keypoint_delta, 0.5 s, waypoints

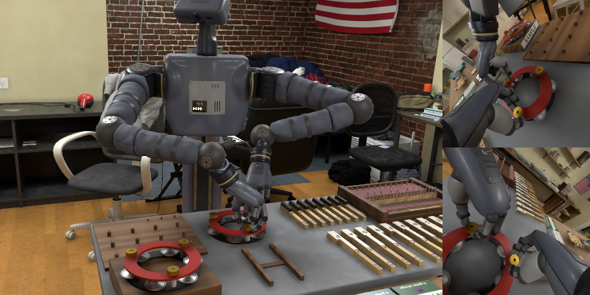R 88 535 1137, -1 100 -1, 100 1 -7, 16, tips 14 31 124, 24 62 125, 6 62 124, -9 40 58, -21 41 53. L 105 536 1258, 1 100 1, 17 -1 99, 16, tips 16 -31 125, 23 -63 125, 6 -62 125, -10 -40 58, -21 -40 53. Base. Camera 584, 1 27 96, 100 -3 0

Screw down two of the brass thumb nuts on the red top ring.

R500500500519500510484500492t503513496i499494498m500496498r499502498l500501498 L501499500504501479491500517t499486496i499505498m500506498r500498498l500499499 B500500500
